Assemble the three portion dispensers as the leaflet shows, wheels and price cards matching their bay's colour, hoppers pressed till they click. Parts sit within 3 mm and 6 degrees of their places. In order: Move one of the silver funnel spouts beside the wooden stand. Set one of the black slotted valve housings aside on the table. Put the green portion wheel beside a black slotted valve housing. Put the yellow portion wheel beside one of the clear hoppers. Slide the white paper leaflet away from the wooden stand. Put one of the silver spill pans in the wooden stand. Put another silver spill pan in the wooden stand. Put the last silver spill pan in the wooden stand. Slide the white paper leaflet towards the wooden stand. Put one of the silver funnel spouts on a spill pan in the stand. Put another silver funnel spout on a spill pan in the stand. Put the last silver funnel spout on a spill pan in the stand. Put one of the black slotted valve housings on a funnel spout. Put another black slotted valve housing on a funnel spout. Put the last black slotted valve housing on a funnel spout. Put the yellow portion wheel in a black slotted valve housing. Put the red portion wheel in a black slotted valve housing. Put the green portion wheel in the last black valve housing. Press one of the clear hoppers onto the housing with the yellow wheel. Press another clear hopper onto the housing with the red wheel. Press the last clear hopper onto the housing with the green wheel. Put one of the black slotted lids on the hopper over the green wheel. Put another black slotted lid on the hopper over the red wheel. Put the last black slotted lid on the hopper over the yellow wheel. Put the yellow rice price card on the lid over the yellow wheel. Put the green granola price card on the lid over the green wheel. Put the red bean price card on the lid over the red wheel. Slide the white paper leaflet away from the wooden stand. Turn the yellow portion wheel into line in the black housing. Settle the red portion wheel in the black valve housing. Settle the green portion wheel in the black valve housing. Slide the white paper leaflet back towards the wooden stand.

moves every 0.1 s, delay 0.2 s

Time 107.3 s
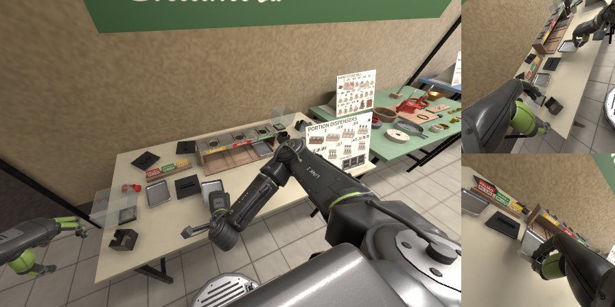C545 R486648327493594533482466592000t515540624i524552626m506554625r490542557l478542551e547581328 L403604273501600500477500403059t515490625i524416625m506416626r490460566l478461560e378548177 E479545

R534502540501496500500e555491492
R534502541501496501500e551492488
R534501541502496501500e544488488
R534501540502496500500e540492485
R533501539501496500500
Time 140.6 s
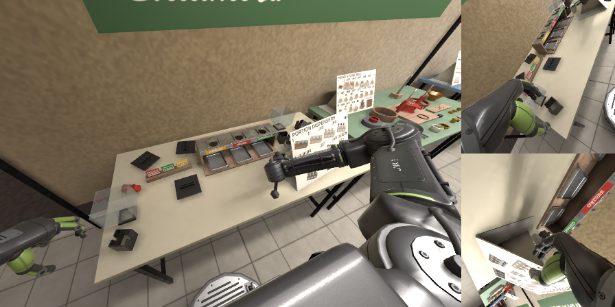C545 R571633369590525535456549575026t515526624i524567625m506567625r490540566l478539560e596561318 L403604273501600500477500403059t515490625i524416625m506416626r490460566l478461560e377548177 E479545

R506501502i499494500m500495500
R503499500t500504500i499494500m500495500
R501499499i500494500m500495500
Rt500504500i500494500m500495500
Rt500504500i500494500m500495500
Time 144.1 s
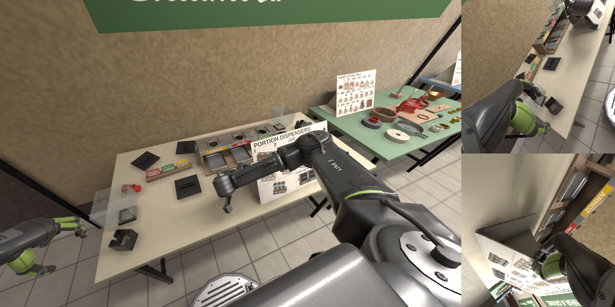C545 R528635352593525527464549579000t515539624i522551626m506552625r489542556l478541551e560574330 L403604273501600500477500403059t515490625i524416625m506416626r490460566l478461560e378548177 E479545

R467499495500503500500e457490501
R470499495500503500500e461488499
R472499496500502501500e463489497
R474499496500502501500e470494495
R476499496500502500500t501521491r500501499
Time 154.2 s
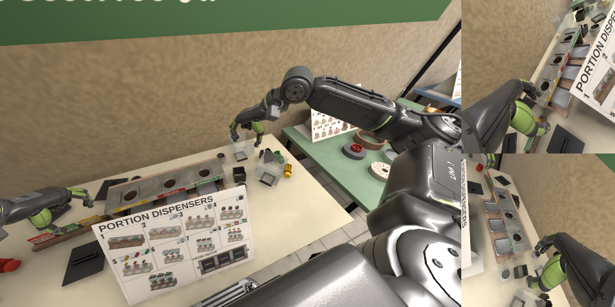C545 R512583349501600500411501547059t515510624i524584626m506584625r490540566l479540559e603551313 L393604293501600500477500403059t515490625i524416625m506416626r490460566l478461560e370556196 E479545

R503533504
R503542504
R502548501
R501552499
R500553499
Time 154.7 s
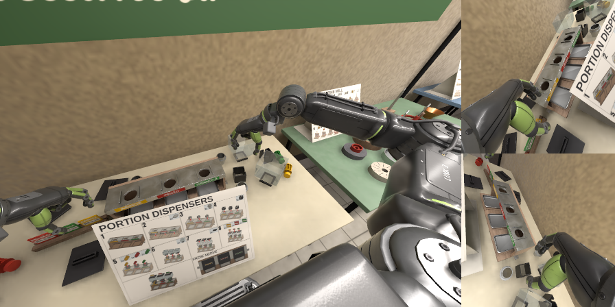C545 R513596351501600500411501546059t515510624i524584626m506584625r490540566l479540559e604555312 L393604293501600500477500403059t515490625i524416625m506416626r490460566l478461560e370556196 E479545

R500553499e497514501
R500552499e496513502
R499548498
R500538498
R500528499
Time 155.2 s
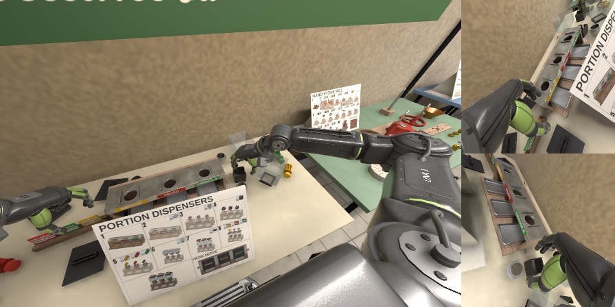C545 R513628351501600499411501546059t515510624i524584626m506584625r490540566l479540559e603565312 L393604293501600500477500403059t515490625i524416625m506416626r490460566l478461560e370556196 E479545

R500518499
R501510499
R501503499
hold
hold
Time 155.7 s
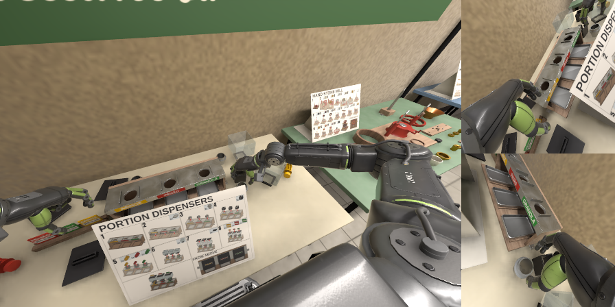C545 R512640350501600500411501546059t515510624i524584626m506584625r490540566l479540559e601568312 L393604293501600500477500403059t515490625i524416625m506416626r490460566l478461560e370556196 E479545

hold
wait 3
R501509499500499501500
R501519499
R500524499
R500522500t500506500i500495500m500495500
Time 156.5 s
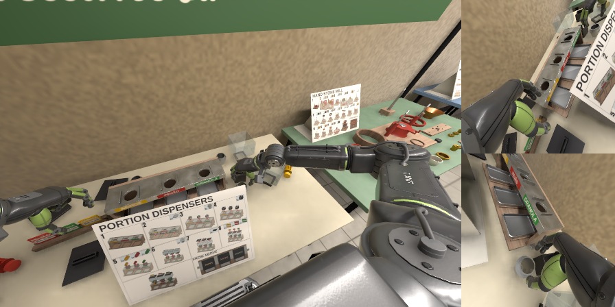C545 R513644350500600499411500546059t515510624i524584626m506584625r490540566l479540559e601569312 L393604293501600500477500403059t515490625i524416625m506416626r490460566l478461560e370556196 E479545

R501517500
R501510499i500495500m500495500
R501504499t500504500i500495500m500495500
Rt500504500i500495500m500495500
Ri500494500m500495500
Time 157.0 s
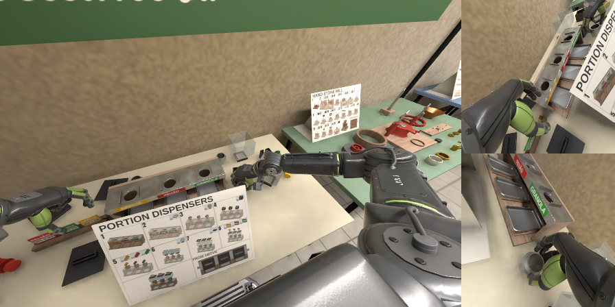C545 R513653350500600500411500546048t515515624i524579626m506579625r490540566l479540559e599574313 L393604293501600500477500403059t515490625i524416625m506416626r490460566l478461560e370556196 E479545

Rt500503500i500494500m500495500
Rt500499500i500499500m501500500
Rt500507499i499497499m500498499r500500499l500500499
Rt501516497i499494498m500495498r500500497l500500497
Rt501521496i499490498m500491498
Rr500500497
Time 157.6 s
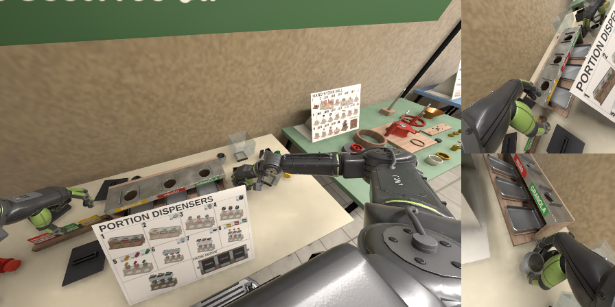C545 R513653350500600500411500546042t515516624i524574626m506574625r490540566l479540559e599574313 L393604293501600500477500403059t515490625i524416625m506416626r490460566l478461560e370556196 E479545

Rt502520496i499489498m500490497r500500497l501501498
R500497499l501501498
R500489499r500500497l501501498
R500479500l500500498
R501467499500503500500r500501497l500500498
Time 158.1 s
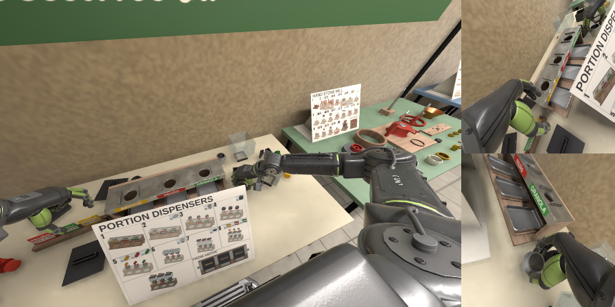C545 R513653350500600500411500546039t515519624i524573625m507574625r490540561l479540555e599574313 L393604293501600500477500403059t515490625i524416625m506416626r490460566l478461560e370556196 E479545

R500456499500505500500e507482499
R498450499500507500500r500501498l500501498
R495447498500510500500
R485450497500511500500
R472455496500511500500r500501499
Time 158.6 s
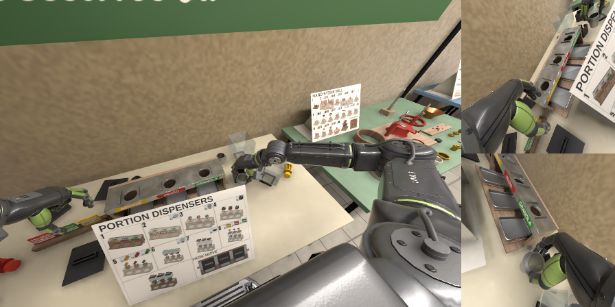C545 R512634350500600500414500552039t515519624i524573625m507573625r490541558l479541552e602566312 L393604293501600500477500403059t515490625i524416625m506416626r490460566l478461560e370556196 E479545

R462463495500511500500
R456469494500510500500
R452473494500510500500r499501499l500500499e451494530
R451475494500510500500
R450481493500510500500
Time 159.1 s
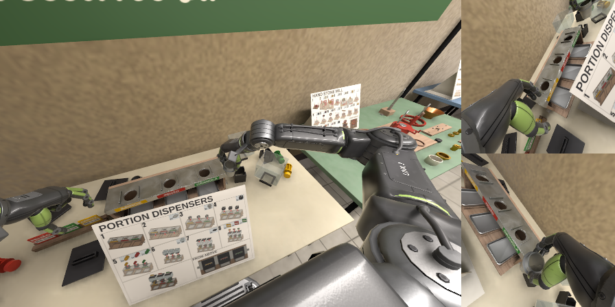C545 R496612348500600500427500568039t515519624i524573625m507573625r490542557l478541551e591564321 L393604293501600500477500403059t515490625i524416625m506416626r490460566l478461560e370556196 E479545

R449488493500511500500
R447495494500511500500
R447501494501511500500
R449508493501510500500e438504501
R451514493500510500500e442504496
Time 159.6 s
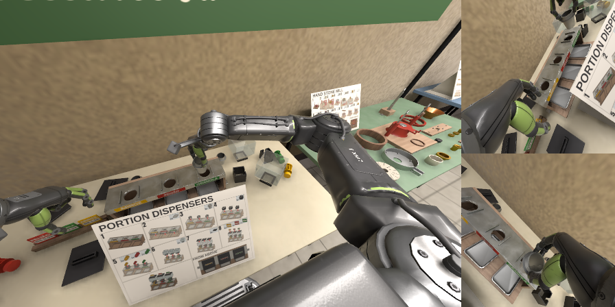C545 R465604345500600499444501583039t515519624i524573625m507573625r489543556l478542551e552562333 L394604293501600500477500403059t515490625i524416625m506416626r490460566l478461560e371555196 E479545

R453516494500510500500
R457516495501509500500
R469517496501506501500
R484518498500503501500
R496515500
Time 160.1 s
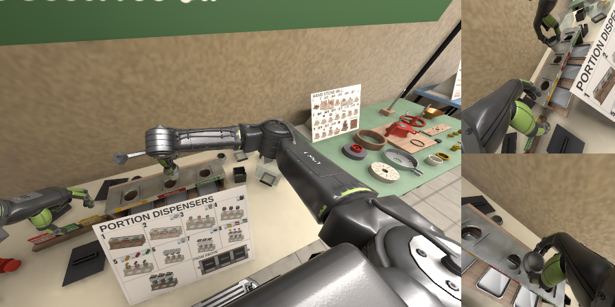C545 R441611341501600500459501591039t515519624i524573625m507573625r489543556l478542551e528565329 L394605293501600500477500403059t515490625i524416625m506416626r490460566l478461560e371556196 E479545

R501509500
hold
hold
hold
Rt503520496
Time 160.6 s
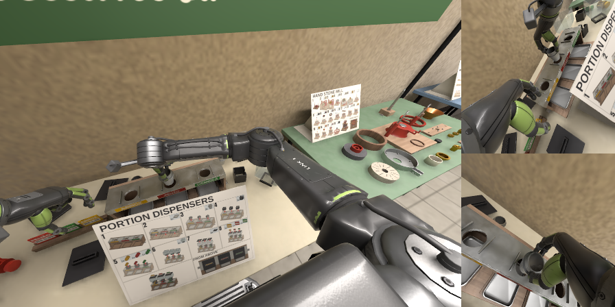C545 R436618341500600500462500592039t515519624i524573625m507573625r489543556l478542551e523569327 L394605293501600500477500403059t515490625i524416625m506416626r490460566l478461560e371556196 E479545

hold
hold
hold
hold
hold
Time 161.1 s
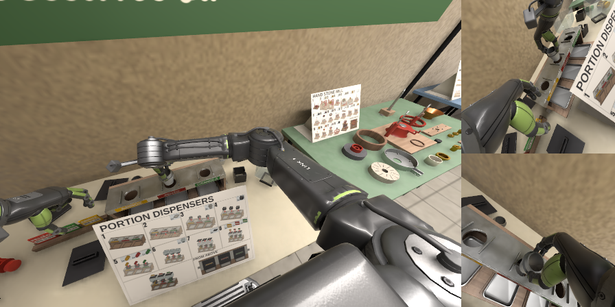C545 R436618341500600500461500592039t516519624i524573625m507573625r489543556l478542551e523569327 L394605293501600500477500403059t515490625i524416625m506416626r490460566l478461560e371556196 E479545

R502499500
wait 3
R501505499
R501512499501500501500
R502518499
R502520500e500508498
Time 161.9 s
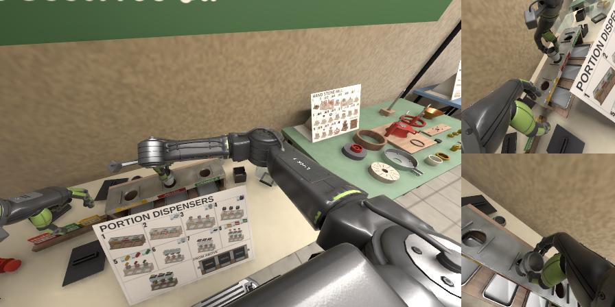C545 R436619341500600500461500592039t516519624i524573625m507573625r489543556l478542551e523570327 L394605293501600500477500403059t515490625i524416625m506416626r490460566l478461560e371556196 E479545

R502518500e498506498
R501514500
R501510499
R501506499
R501502500
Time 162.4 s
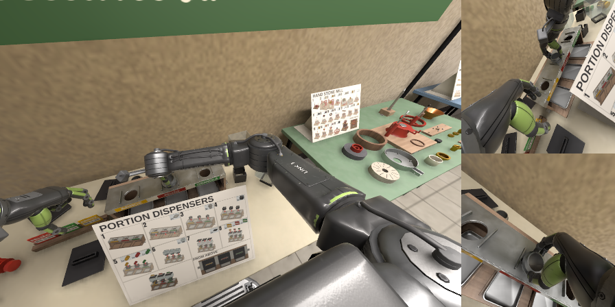C545 R436629341500600501461499592039t516519624i524573625m507573625r489543556l478542551e524574326 L394604293501600500477500403059t515490625i524416625m506416626r490460566l478461560e371556196 E479545

hold
Rt501520496m499491498
hold
hold
Rt500510498i499495499m500495499
Rt501500500i501500500m501500500
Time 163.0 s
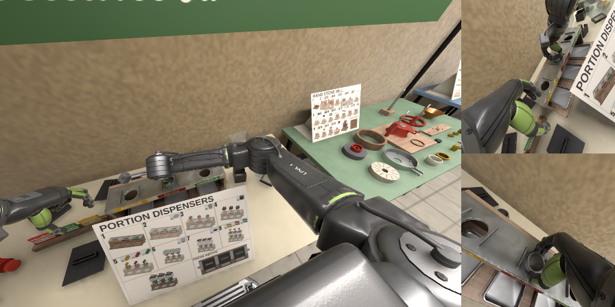C545 R436631341500600500461499592039t516519624i524573625m506573625r489543556l478542551e524575325 L394604293501600500477500403059t515490625i524416625m506416626r490460566l478461560e371556196 E479545

Rt500498500i500502500m501502500
Rt500496500i500504500m500504500
Rt500494500i499508500m500508500r500499502l500499501
Rt499494500r501497503l501498505
Rt499497500m500504500r500498506l501499504
Ri500501500r500499504l501498504
Rl500499504
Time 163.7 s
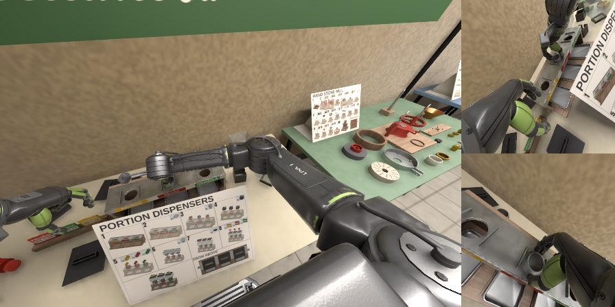C545 R436631341500600501461499592054t516512624i524581625m506581625r490541558l478540552e524575325 L394604293501600500477500403059t515490625i524416625m506416626r490460566l478461560e371556196 E479545

Rr500500502l500499504
Rr500500502l500501503
Rr500500502l501500502
Rr500500502l501500501
R501495499r500500502
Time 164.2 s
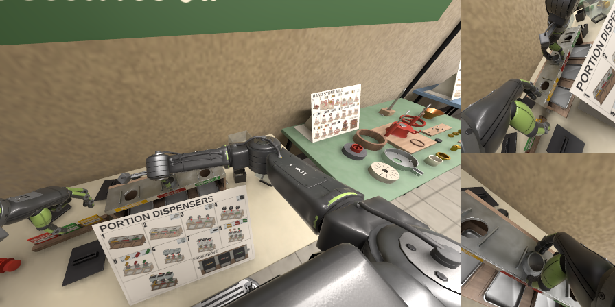C545 R436631341500600501461499592055t515511624i524582625m506582625r490540564l478539559e524575325 L394604293501600500477500403059t515490625i524416625m506416626r490460566l478461560e371556196 E479545

R501488499r500500502
R502479499
R502469499
R501464499
R501463500e498479504
R501467499
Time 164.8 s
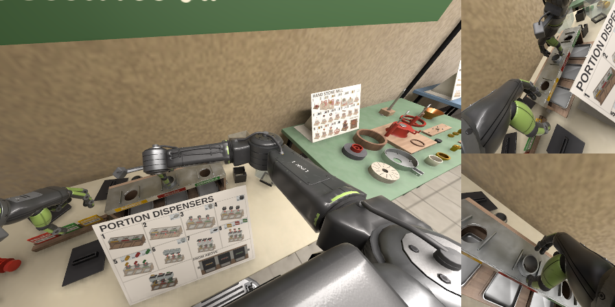C545 R436621341499600501461499592055t515511624i524582625m506582625r490540566l479539560e524570327 L394604293501600500477500403059t515490625i524416625m506416626r490460566l478461560e371556196 E479545

R501474499
R501482499
R501489500
R501494500
hold
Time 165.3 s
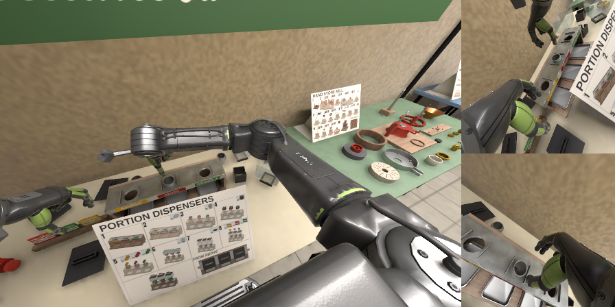C545 R436607341500600501461499592055t515511624i524582625m506582625r490540566l479539560e523563328 L394604293501600500477500403059t515490625i524416625m506416626r490460566l478461560e371556196 E479545

R502498499
hold
hold
R501501500 L502501499
R501508500e499508500 L501507499e500509501
R501517499e499517500 L501516500e500518501
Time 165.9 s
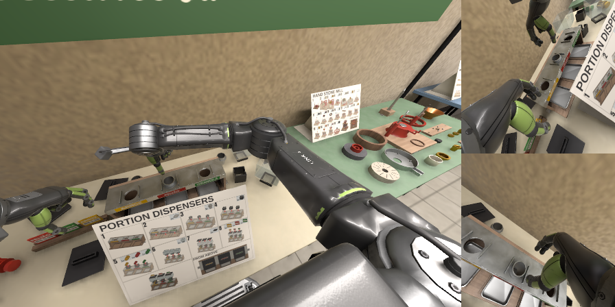C545 R436606341500600501461499592055t515511624i524582625m506582625r490540566l479539560e523563328 L394604293501600500477500403059t515490625i524416625m506416626r490460566l478461560e371556196 E479545

R502522499e499523500 L501522499e500524501
R501522499e499524499 L501523499e500524501
R501522499e499523499 L502522499e500522501
R501517499e499519500 L502516500e500519501
R502509500e499512500 L501509500e500513501
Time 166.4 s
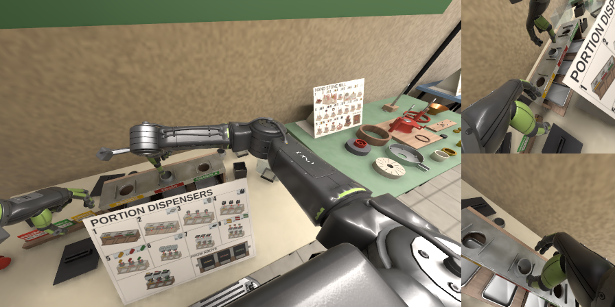C545 R436607341500600501461499592055t515511624i524582625m506582625r490540566l479539560e523562328 L394605293501600500477500403059t515490625i524416625m506416626r490460566l478461560e371555196 E479545

L501501500
hold
hold
hold
R502499500t500499500i500501500m500501500 L501500501
